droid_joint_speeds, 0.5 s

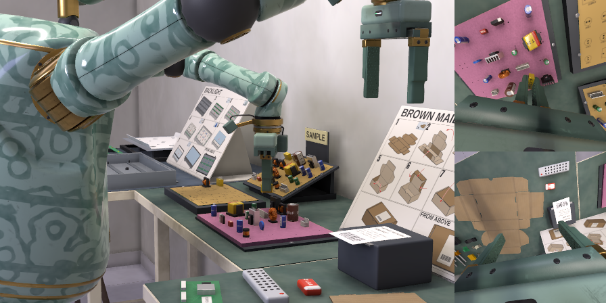R joints 139 58 -109 78 -126 138 147, 508 -425 323, 0 0 -100, 0 100 0, 110. L joints 112 30 -111 94 124 -88 60, 530 148 83, 0 0 -100, 44 90 0, 9. Torso joints 266. Base. Camera 26 -1262 374, 28 95 -14, 96 -28 0

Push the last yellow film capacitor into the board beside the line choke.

[0.00, 0.00, 0.00, 0.00, 0.00, 0.00, 0.00, 0.00, -0.04, 0.73, 0.08, 0.40, -0.13, -0.17, -0.99, 1.00, 0.000, 0.000, 0.000, 0.000]
